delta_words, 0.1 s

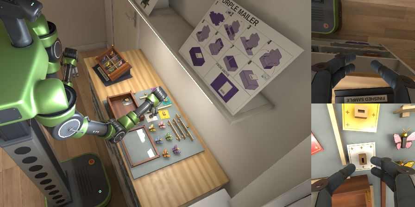R 99 1112 897, 3 100 -8, 41 -9 -91, 28, tips 0 -23 145, 12 22 147, -12 22 147. L -482 1079 1188, 0 100 0, -42 0 91, 28, tips 0 23 146, 12 -22 147, -12 -22 147. Base. Camera 1982, 8 75 66, 99 -11 0

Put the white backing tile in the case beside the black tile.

R down 8 near 2 tipaway 0 open 1t500500500i500501500m500500500 L right 0 tipaway 0 open 1t500500500i500500500m500500500 B500500500
